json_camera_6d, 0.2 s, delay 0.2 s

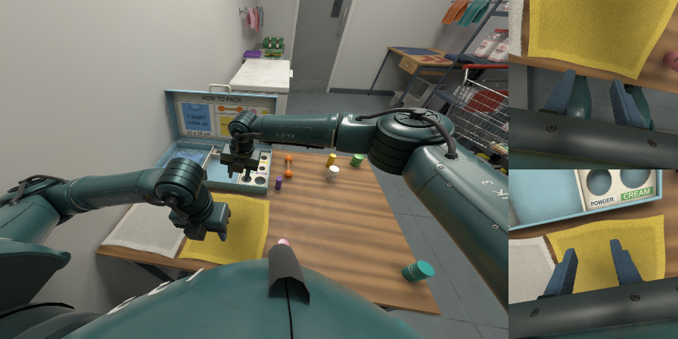R -52 21 572, -14 59 79, 98 21 2, 42. L -104 162 424, 6 68 73, 99 6 -14, 45. Base. Head 8 45. Camera 556, 0 -71 -71
{"right": {"position": [-0.052, 0.021, 0.572], "rotation": [0.154, -0.779, 0.608, 0.979, 0.205, 0.015], "gripper": 0.042}, "left": {"position": [-0.104, 0.162, 0.424], "rotation": [0.140, -0.728, 0.671, 0.988, 0.060, -0.141], "gripper": 0.045}, "base": [0.000, 0.000, 0.000], "head": [0.140, 0.785]}

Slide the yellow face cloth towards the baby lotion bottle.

{"right": {"position": [-0.059, 0.049, 0.599], "rotation": [0.147, -0.765, 0.627, 0.987, 0.158, -0.039], "gripper": 0.042}, "left": {"position": [-0.104, 0.194, 0.450], "rotation": [0.142, -0.716, 0.683, 0.989, 0.081, -0.121], "gripper": 0.042}, "base": [0.000, 0.000, 0.000], "head": [0.142, 0.785]}
